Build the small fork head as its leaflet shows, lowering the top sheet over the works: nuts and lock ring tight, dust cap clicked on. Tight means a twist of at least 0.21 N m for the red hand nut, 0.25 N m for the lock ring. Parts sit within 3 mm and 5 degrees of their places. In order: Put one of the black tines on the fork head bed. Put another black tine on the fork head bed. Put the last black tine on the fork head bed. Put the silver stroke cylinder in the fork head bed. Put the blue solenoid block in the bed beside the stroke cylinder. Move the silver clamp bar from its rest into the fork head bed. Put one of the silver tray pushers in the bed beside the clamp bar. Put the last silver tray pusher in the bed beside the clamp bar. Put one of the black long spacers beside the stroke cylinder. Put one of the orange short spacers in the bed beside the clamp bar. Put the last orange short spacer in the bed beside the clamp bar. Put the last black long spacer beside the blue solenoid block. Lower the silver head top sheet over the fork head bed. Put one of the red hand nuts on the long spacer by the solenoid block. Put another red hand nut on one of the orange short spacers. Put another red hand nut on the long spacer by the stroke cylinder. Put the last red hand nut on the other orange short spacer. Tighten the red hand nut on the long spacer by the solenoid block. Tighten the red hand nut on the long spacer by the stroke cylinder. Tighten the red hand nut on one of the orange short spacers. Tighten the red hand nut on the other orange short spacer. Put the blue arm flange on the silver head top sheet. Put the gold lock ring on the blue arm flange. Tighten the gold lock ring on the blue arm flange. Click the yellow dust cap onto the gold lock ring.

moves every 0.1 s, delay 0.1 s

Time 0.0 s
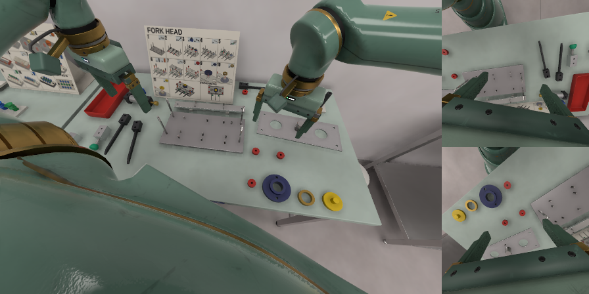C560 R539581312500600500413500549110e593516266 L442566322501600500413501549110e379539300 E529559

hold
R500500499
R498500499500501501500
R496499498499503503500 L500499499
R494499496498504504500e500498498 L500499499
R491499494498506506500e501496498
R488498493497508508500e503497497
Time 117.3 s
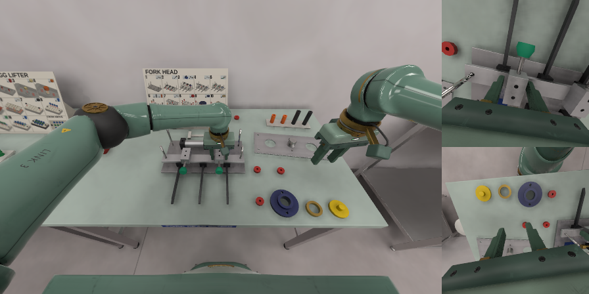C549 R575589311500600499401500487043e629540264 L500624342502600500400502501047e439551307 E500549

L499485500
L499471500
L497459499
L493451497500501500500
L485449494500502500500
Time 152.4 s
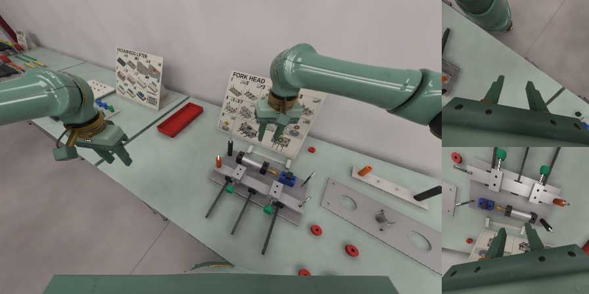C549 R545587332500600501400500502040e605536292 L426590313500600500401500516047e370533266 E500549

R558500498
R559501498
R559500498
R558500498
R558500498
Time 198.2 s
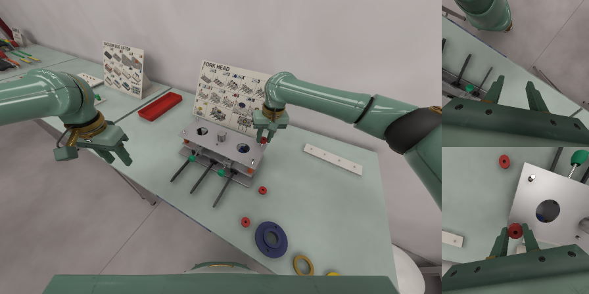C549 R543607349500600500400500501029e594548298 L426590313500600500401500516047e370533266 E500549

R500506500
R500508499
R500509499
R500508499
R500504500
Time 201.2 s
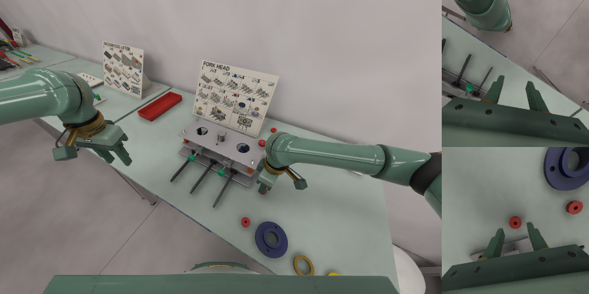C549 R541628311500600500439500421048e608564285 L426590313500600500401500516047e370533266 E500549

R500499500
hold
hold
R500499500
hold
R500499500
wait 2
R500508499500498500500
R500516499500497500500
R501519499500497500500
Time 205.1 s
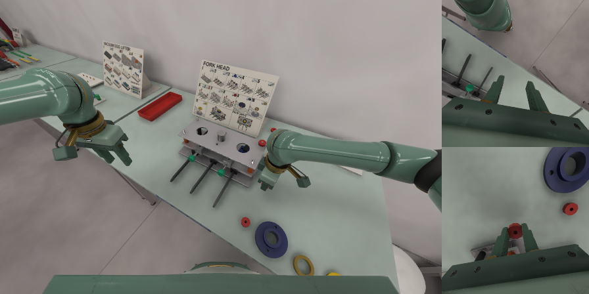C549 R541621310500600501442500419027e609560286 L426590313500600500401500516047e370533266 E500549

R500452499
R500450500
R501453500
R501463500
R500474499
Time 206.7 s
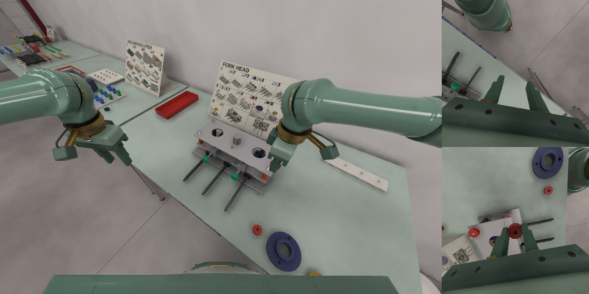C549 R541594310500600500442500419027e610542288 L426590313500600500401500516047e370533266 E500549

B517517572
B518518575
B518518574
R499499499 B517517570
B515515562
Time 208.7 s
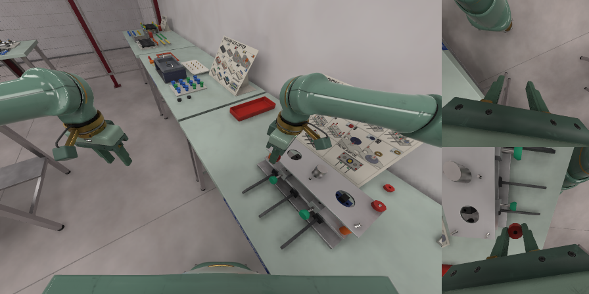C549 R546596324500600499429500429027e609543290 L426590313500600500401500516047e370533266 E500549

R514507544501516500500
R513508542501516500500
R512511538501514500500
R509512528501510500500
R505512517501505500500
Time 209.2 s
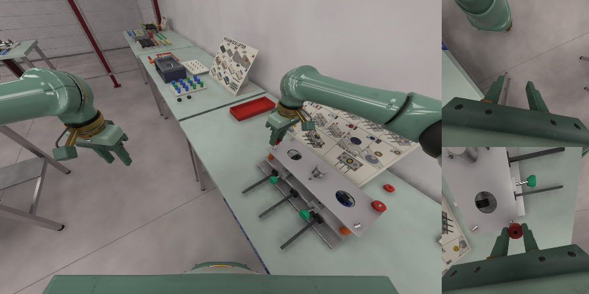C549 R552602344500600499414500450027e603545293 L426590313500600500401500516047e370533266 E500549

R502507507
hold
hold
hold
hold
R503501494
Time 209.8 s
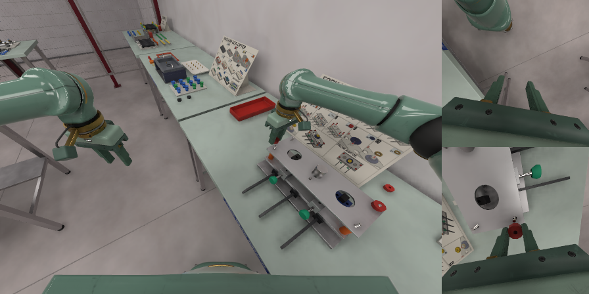C549 R553604346500600500413500451027e602547294 L426590313500600500401500516047e370533266 E500549

R505503490
R504504492
R501505497
R499505500
R500505501
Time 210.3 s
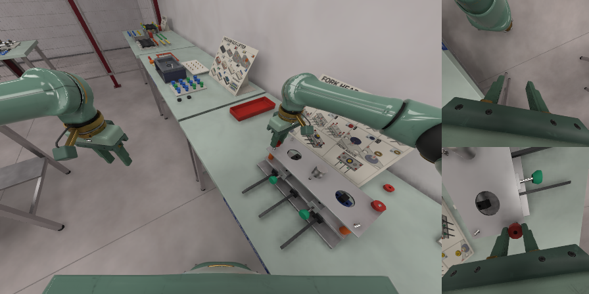C549 R554606343500600500413500451027e604548292 L426590313500600500401500516047e370533266 E500549

R500505500
R500505499
R500507499
R500509500
R500509500
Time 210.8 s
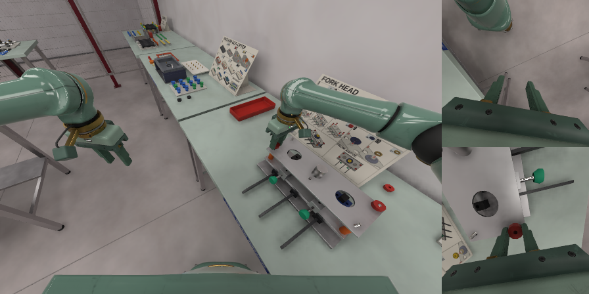C549 R554609343500600500413500451027e604550292 L426590313500600500401500516047e370533266 E500549

R500507500
R500504500
hold
hold
R499503500500501500514
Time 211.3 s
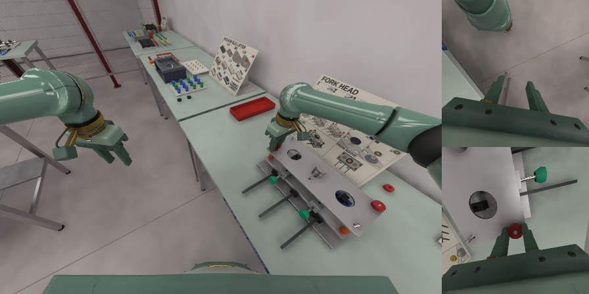C549 R554611343501600500413500451027e604551292 L426590313500600500401500516047e370533267 E500549

R499503500500501500513
R500501500
hold
R501491499
R501478500
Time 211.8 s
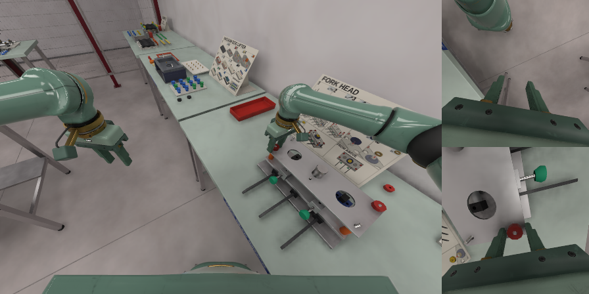C549 R554611343500600500413500451040e604550292 L426590313500600500401500516047e370533266 E500549

R503463499500499500500
R506452498
R513449496500498500508
R522452493
R533459491500498500500
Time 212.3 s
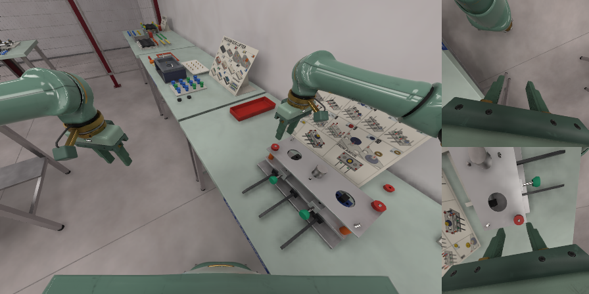C549 R560588342500600500414500450048e609538289 L426590313500600500401500516047e370533266 E500549

R542469488
R548479486499498500500
R552489486
R554495486499498500500
R555499485
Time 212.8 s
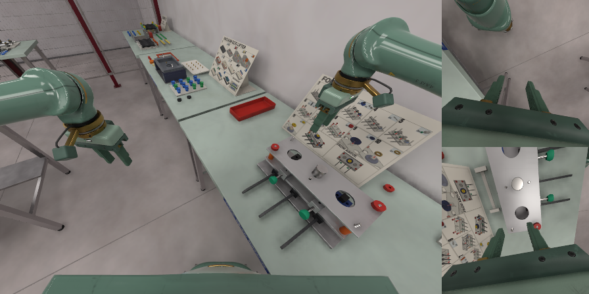C549 R584578335499600500415500447048e623534275 L426590313500600500401500516047e370533266 E500549

R554500485500498499500
R553500485
R553499485500499499500
R553500485499498500500
R553500485
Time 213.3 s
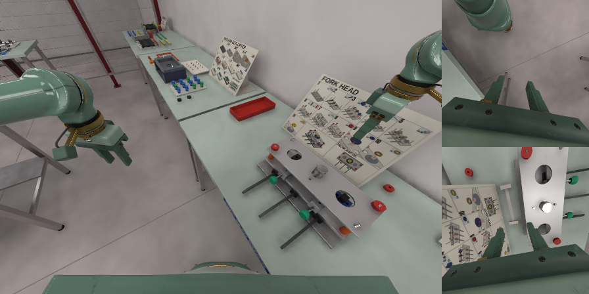C549 R613578327499600500417499444048e632536259 L426590313500600500401500516047e370533266 E500549

R553500485500499499500
R553500485500499499500
R553500485500498499500
R552503486500498500500
R551509486
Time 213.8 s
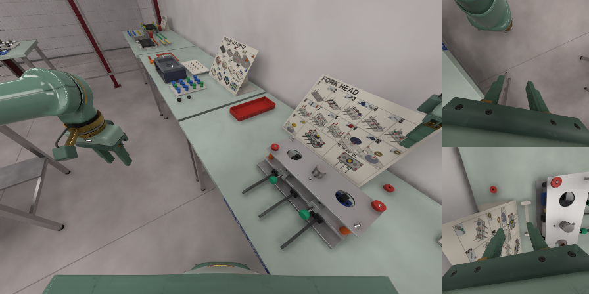C549 R641579319499600500419499441048e636537249 L426590313500600500401500516047e370533266 E500549

R547519487500499499500
R541530488500498499500
R533540491
R526547493501498499500
R519551495
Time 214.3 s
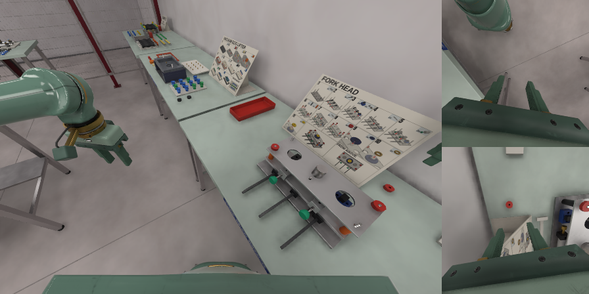C549 R661596313499600499421499439048e636541246 L426590313500600500401500516047e370533266 E500549

R513553496501499500500
R507553498500498500500
R504553499
R502547500501499499500
R500536500
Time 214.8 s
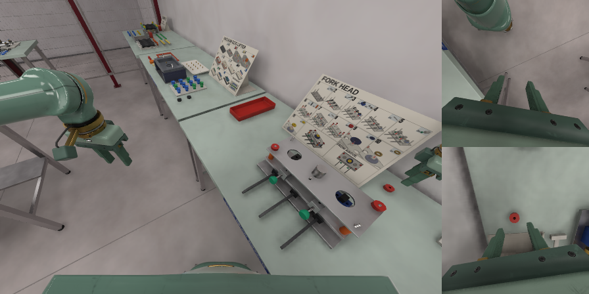C549 R666623311499600499422499437048e635548250 L426590313500600500401500516047e370533266 E500549

R499522500
R499509500
hold
R499500500
hold
hold
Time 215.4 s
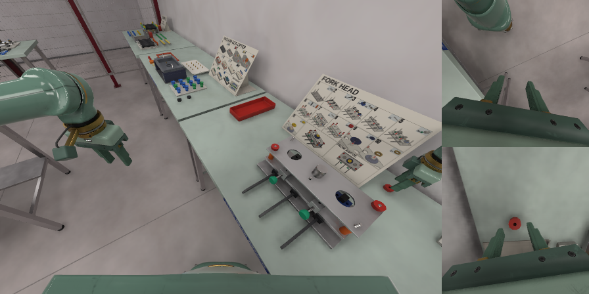C549 R666628312500600500422500437048e634550251 L426590313500600500401500516047e370533266 E500549

hold
R499500501
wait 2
R500499500
hold
R500501500
R500507499
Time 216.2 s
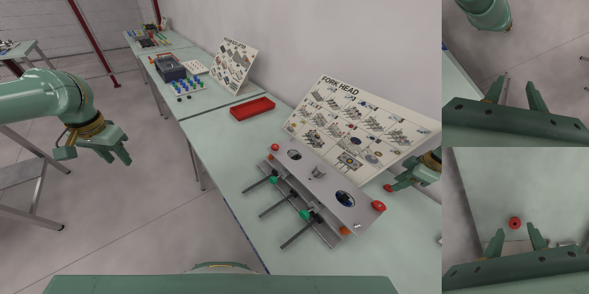C549 R666629312500600500422500437048e634550251 L426590313500600500401500516047e370533266 E500549

R501514499
R501516499
R501515499
R500512500
R500508500
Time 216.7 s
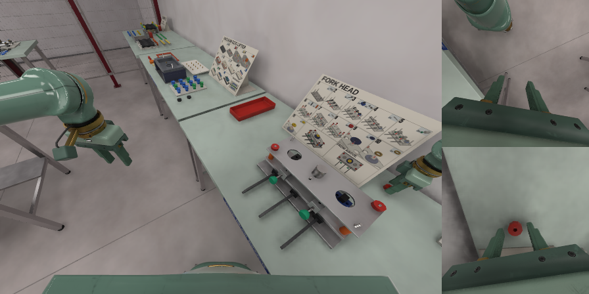C549 R666636312500600500423500437048e633553253 L426590313500600500401500516047e370533266 E500549

R500504500500500500500
hold
hold
R500500499500500500460
R500500499500500500460
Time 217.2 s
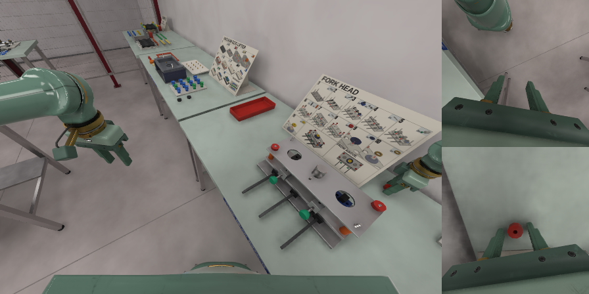C549 R666637312500600500422500437043e632555255 L426590313500600500401500516047e370533266 E500549

R500499499500500500460
R500499500500500500490
R500497500500500500490
R500488500500499500490
R500477500e505486493
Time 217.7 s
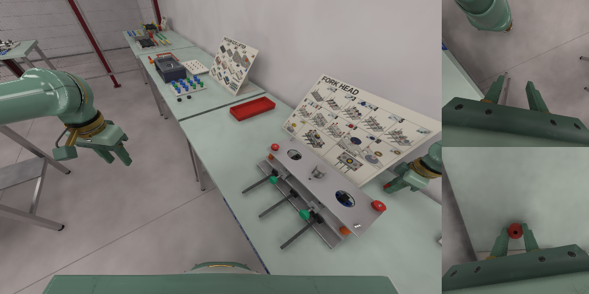C549 R666636312500600500423500437029e632554254 L426590313500600500401500516047e370533266 E500549

R500473499
R500476499
R500485500
hold
R500499500
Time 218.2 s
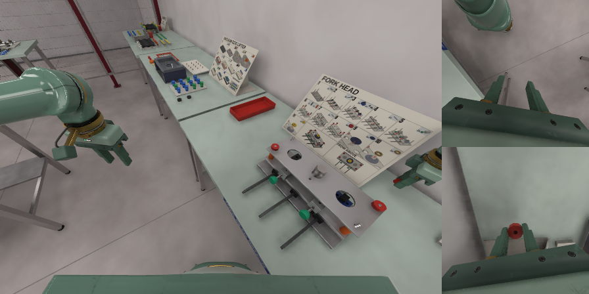C549 R666626312500600500423500436029e634549251 L426589313500600500401500516047e370532266 E500549

hold
R500497500
R500485500500501500500
R499470500
R497456501500502500500
R496447502500502500500
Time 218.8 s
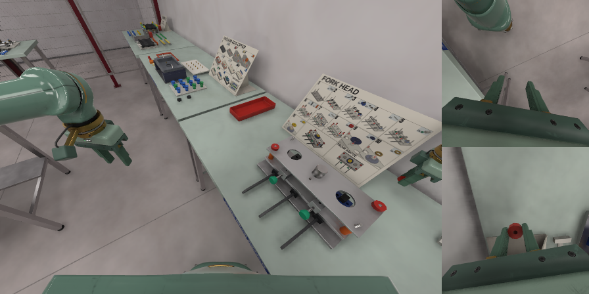C549 R666617312500600500422500437029e635545248 L426589313500600500401500516047e370532266 E500549

R492444503500502500500
R489445505
R483447508499502500500
R477450511
R469457515499502500500
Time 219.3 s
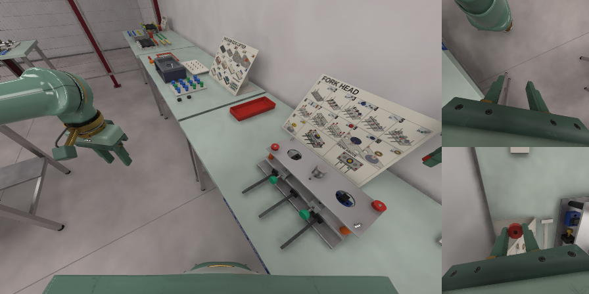C549 R660589315500600500420501440029e636539247 L426589313500600500401500516047e370532266 E500549

R462466519
R456478523500502501500
R451489525500502501500e493493521
R450496525
R449498525500501500500
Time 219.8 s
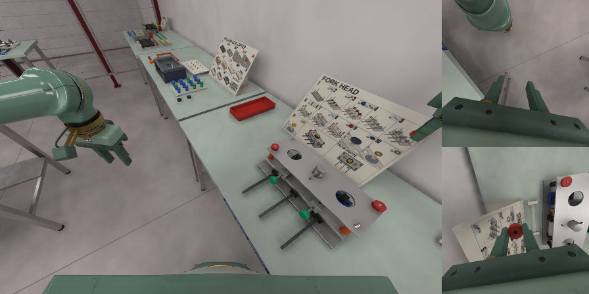C549 R638576326500600500418500443029e633536257 L426590313500600500401500516047e370532266 E500549

R449500525500502500500
R449500525500502500500
R450499525500502501500
R450499524500502501500
R450500524
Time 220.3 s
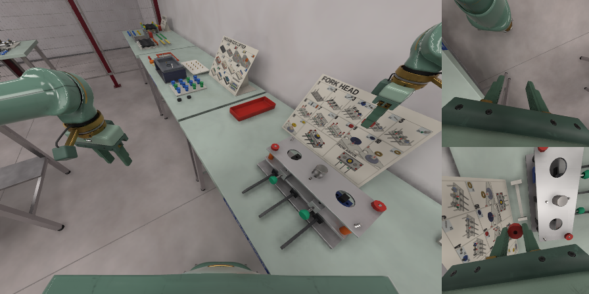C549 R611576340500600499416500446029e624535273 L426590313500600500401500516047e370533266 E500549

R449501525501501500500
R450506525501502500500
R452512523500502500500
R457524521500502500500
R463534518501502500500
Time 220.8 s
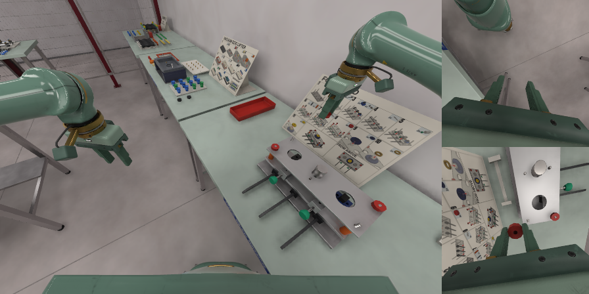C549 R585580353500600499414500449029e610536289 L426590313500600500401500516047e370533266 E500549

R473543513501502501500
R483546508501502501500
R492540504
R498529501
R501515499
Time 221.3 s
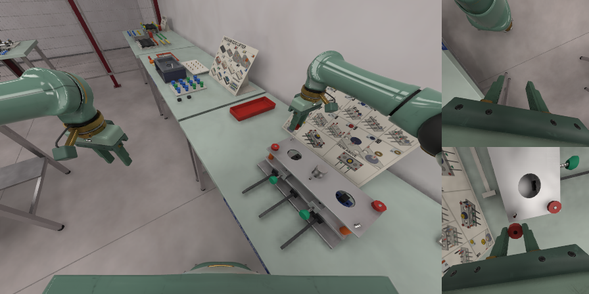C549 R574599359500600499413499451029e603545293 L426590313500600500401500516047e370533266 E500549

R501506499
hold
hold
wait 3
R501498499
hold
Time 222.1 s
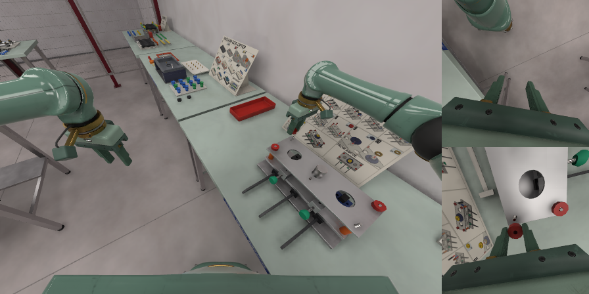C549 R575604359500600500413500451029e604547293 L426590313500600500401500516047e370533266 E500549

R500499499
hold
hold
R503501492
R506502486500500499500
R505504490
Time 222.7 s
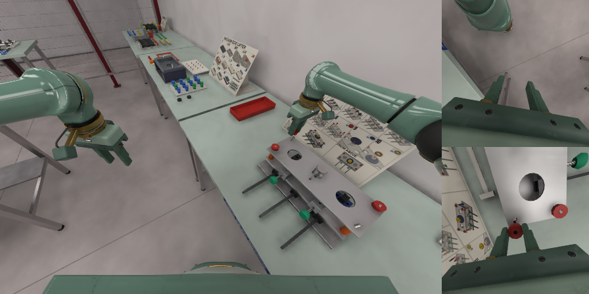C549 R576604356500600500413500451029e607547291 L426590313500600500401500516047e370533266 E500549

R501505497499500500500
R499505500
R499505500
R500505500
R500505500
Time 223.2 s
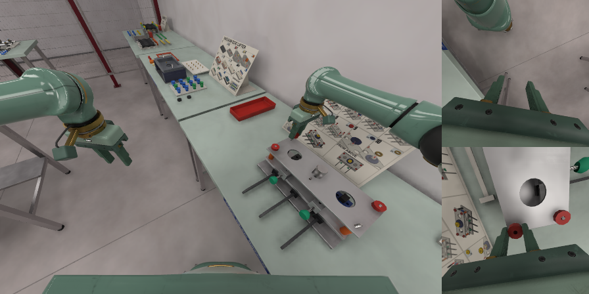C549 R576607355500600499413500451029e606549291 L426590313500600500401500516047e370533266 E500549

R500506500
R500508499
R500509499
R500508499
hold
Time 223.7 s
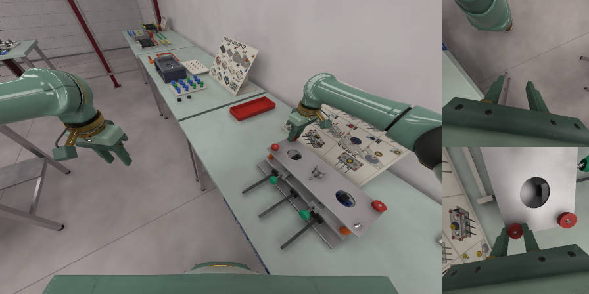C549 R576611355501600499413500451029e606551291 L426590313500600500401500516047e370533266 E500549

R500502499
hold
hold
R500502499500500500514
R500502499500500500513
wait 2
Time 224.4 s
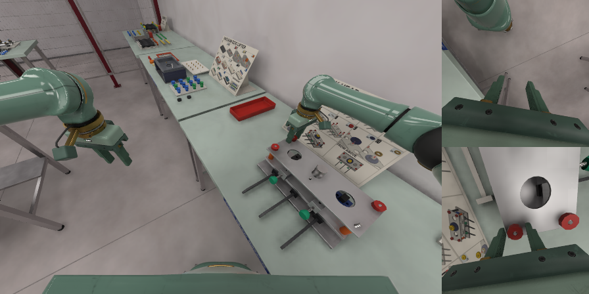C549 R576612355501600499413500451042e606551290 L426590313500600500401500516047e370533266 E500549

R500494500
R500484500
R500475500
R500468499
R500469499
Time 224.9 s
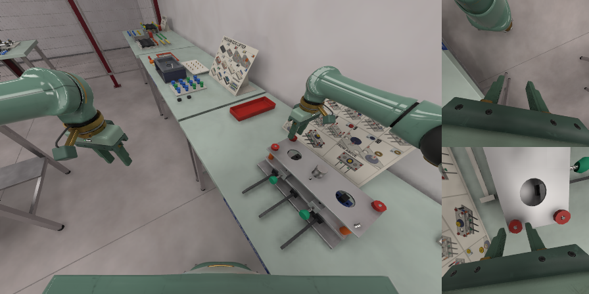C549 R576602355501600500413500451042e607547290 L426590313500600500401500516047e370533266 E500549

R500475500
R500485500
hold
hold
R500499499
